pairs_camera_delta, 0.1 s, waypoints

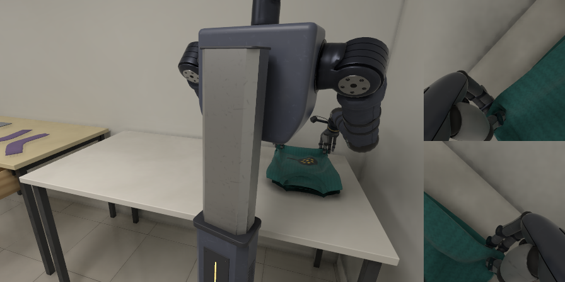R 572 53 1207, -4 98 21, 21 -19 96, 2, tips 13 41 123, 26 57 126, 4 60 127, -12 51 122, -28 52 110. L 369 31 1263, -8 97 23, -47 16 -87, 0, tips 21 -46 121, 15 -62 126, 3 -57 125, -13 -52 122, -27 -55 109. Base. Camera 539, 1 -94 -34

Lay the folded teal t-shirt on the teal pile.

R: position x=+1 y=+2 z=+5 grip=-2 thumb thumb_x=+7 thumb_y=+31 thumb_z=-17 index index_x=-7 index_y=-19 index_z=-9 middle middle_x=+1 middle_y=-14 middle_z=-7 ring ring_x=+0 ring_y=+0 ring_z=-1 little little_x=+0 little_y=+1 little_z=+0 | L: position x=+1 y=+2 z=+4 rotation rx=+0.0 ry=-0.1 rz=+0.0 thumb thumb_x=-1 thumb_y=-24 thumb_z=-14 index index_x=+4 index_y=+23 index_z=-9 middle middle_x=+1 middle_y=+10 middle_z=-5 ring ring_x=+0 ring_y=+0 ring_z=+0 little little_x=-1 little_y=-1 little_z=+0 | base forward=+0 left=+0 turn_left=+0.0
